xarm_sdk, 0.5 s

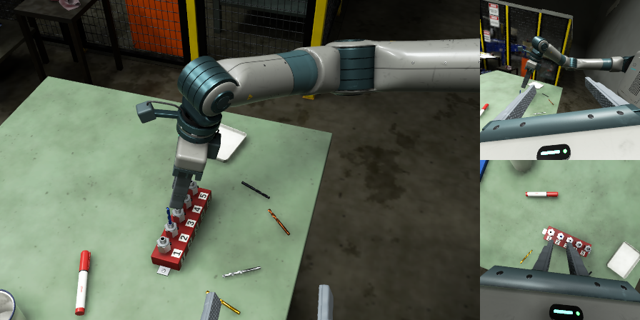R 714 82 167, 24 10 -97, 37 -93 0, 34. L 459 309 338, 23 -97 -7, -90 -24 36, 128. Camera 383 568 858, 27 -64 -72, -92 -39 0
right.set_servo_cartesian([714.3, 82.0, 167.0, 179.9, -15.0, 21.8])
right.set_gripper_position(226)
left.set_servo_cartesian([459.1, 308.5, 337.7, 100.8, -68.6, 3.5])
left.set_gripper_position(850)

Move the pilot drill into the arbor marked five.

right.set_servo_cartesian([731.0, 86.6, 127.4, 179.9, -14.9, 22.3])
right.set_gripper_position(146)
left.set_servo_cartesian([459.1, 308.7, 337.7, 101.0, -68.6, 3.4])
